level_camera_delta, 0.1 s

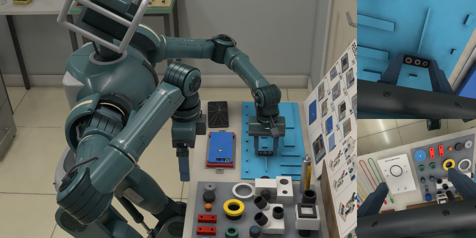R -24 734 896, 0 100 0, 11 0 99, 110. L 217 1036 1285, 0 100 0, -99 0 11, 46. Base. Camera 1061, -3 57 82, 100 6 0

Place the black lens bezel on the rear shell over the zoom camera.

R500500500 L500495500500500500498 B500500500
